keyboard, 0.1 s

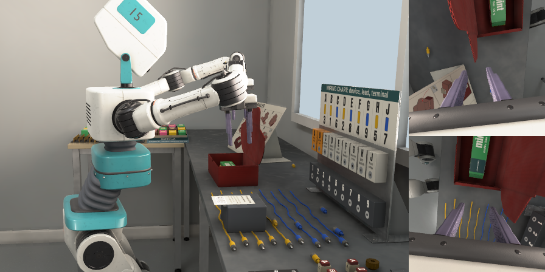R 131 258 1446, 8 100 4, 99 -8 14, 59. L 162 212 1817, 7 100 5, -99 8 -14, 45. Base. Camera 444, 0 16 99, 100 -1 0

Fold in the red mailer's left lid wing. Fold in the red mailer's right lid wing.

R> d21 r11 s11 x3
